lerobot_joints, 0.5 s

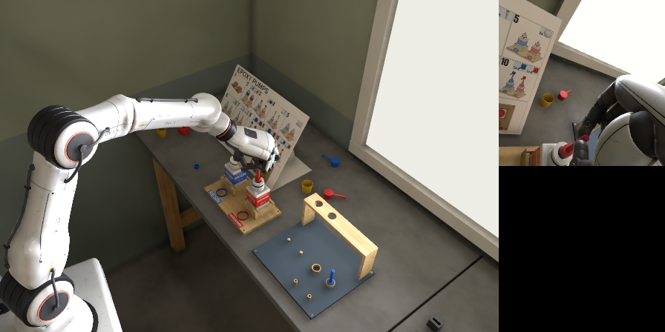R joints -26 23 96 -61 48 67, 710 204 1011, 7 -3 -100, 92 -37 8, 0, tips 25 52 154, 26 78 156, 9 63 89, -14 60 80, -31 59 73. Torso joints 525. Base. Camera 241 -658 1942, 33 65 -68, 89 -46 -1
{"j1.pos": -25.8, "j2.pos": 23.2, "j3.pos": 95.7, "j4.pos": -60.7, "j5.pos": 48.0, "j6.pos": 67.1, "grip.pos": 0, "thumb_x.pos": 24.5, "thumb_y.pos": 52.2, "thumb_z.pos": 154.1, "index_x.pos": 26.1, "index_y.pos": 77.7, "index_z.pos": 156.4, "middle_x.pos": 9.4, "middle_y.pos": 63.4, "middle_z.pos": 89.1, "ring_x.pos": -14.4, "ring_y.pos": 59.9, "ring_z.pos": 79.7, "little_x.pos": -31.0, "little_y.pos": 58.9, "little_z.pos": 72.7, "t1.pos": 525.3, "forward.pos": 0.0, "left.pos": 0.0, "turn_left.pos": 0.0}

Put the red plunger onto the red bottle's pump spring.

{"j1.pos": -25.9, "j2.pos": 24.0, "j3.pos": 96.4, "j4.pos": -62.3, "j5.pos": 46.8, "j6.pos": 69.8, "grip.pos": 0, "thumb_x.pos": 25.5, "thumb_y.pos": 59.5, "thumb_z.pos": 150.7, "index_x.pos": 27.1, "index_y.pos": 70.2, "index_z.pos": 152.8, "middle_x.pos": 9.4, "middle_y.pos": 62.9, "middle_z.pos": 89.3, "ring_x.pos": -14.7, "ring_y.pos": 59.7, "ring_z.pos": 79.4, "little_x.pos": -30.3, "little_y.pos": 58.6, "little_z.pos": 73.0, "t1.pos": 525.3, "forward.pos": 0.0, "left.pos": 0.0, "turn_left.pos": 0.0}
